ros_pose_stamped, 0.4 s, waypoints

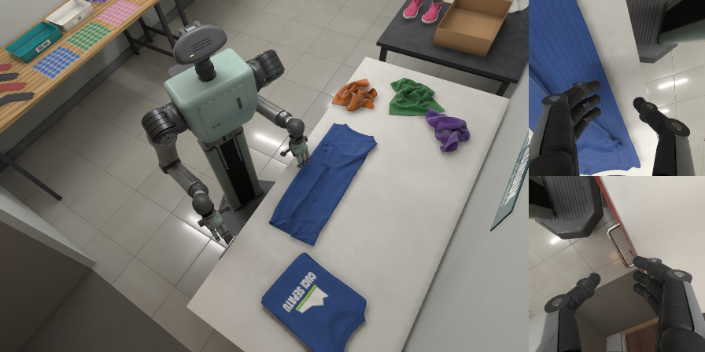R 321 -256 887, 6 0 -100, 100 -1 6, 48, tips 0 -34 145, 23 32 147, 0 32 147, -23 32 146. L 221 246 880, 0 -1 -100, -100 -1 0, 48, tips 0 34 145, 23 -32 147, 0 -32 147, -23 -31 147. Base. Camera 1043 -243 2266, -51 18 -84, 53 84 -14
right_pose: {position: {x: 0.3206, y: -0.2563, z: 0.8875}, orientation: {x: 0.710, y: 0.704, z: 0.023, w: 0.022}}
right_gripper: {position: 0.0477}
right_thumb: {thumb_x: 0.0000, thumb_y: -0.0337, thumb_z: 0.1452}
right_index: {index_x: 0.0230, index_y: 0.0319, index_z: 0.1468}
right_middle: {middle_x: 0.0000, middle_y: 0.0317, middle_z: 0.1468}
right_ring: {ring_x: -0.0230, ring_y: 0.0320, ring_z: 0.1464}
left_pose: {position: {x: 0.2210, y: 0.2458, z: 0.8803}, orientation: {x: 0.709, y: -0.705, z: 0.004, w: 0.001}}
left_gripper: {position: 0.0479}
left_thumb: {thumb_x: 0.0000, thumb_y: 0.0337, thumb_z: 0.1448}
left_index: {index_x: 0.0230, index_y: -0.0316, index_z: 0.1467}
left_middle: {middle_x: 0.0000, middle_y: -0.0319, middle_z: 0.1468}
left_ring: {ring_x: -0.0230, ring_y: -0.0314, ring_z: 0.1466}
base: {forward: 0.0000, left: 0.0000, turn_left: 0.000}

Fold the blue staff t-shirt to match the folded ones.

right_pose: {position: {x: 0.3286, y: -0.2437, z: 0.8875}, orientation: {x: 0.678, y: 0.735, z: 0.024, w: 0.021}}
right_gripper: {position: 0.0556}
right_thumb: {thumb_x: 0.0000, thumb_y: -0.0377, thumb_z: 0.1452}
right_index: {index_x: 0.0230, index_y: 0.0359, index_z: 0.1468}
right_middle: {middle_x: 0.0000, middle_y: 0.0357, middle_z: 0.1468}
right_ring: {ring_x: -0.0230, ring_y: 0.0360, ring_z: 0.1464}
left_pose: {position: {x: 0.2474, y: 0.2409, z: 0.8803}, orientation: {x: 0.740, y: -0.672, z: 0.007, w: -0.002}}
left_gripper: {position: 0.0558}
left_thumb: {thumb_x: 0.0000, thumb_y: 0.0377, thumb_z: 0.1448}
left_index: {index_x: 0.0230, index_y: -0.0356, index_z: 0.1467}
left_middle: {middle_x: 0.0000, middle_y: -0.0359, middle_z: 0.1468}
left_ring: {ring_x: -0.0230, ring_y: -0.0355, ring_z: 0.1466}
base: {forward: 0.0000, left: 0.0001, turn_left: 0.000}
